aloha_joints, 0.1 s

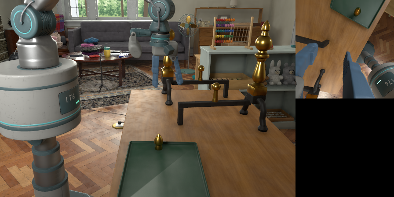R joints 2 33 110 0 40 -114, 533 -17 172, -5 0 -100, -92 -39 4, 71. Torso joints 247. Base. Camera 765 -894 439, -28 90 -34, 96 29 0
[0.031, 0.567, 1.917, -0.008, 0.700, -1.991, 0.79, 0.247, 0.000, 0.000, 0.000]

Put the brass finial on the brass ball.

[0.110, 0.632, 1.878, -0.044, 0.677, -2.041, 0.79, 0.247, 0.000, 0.000, 0.000]
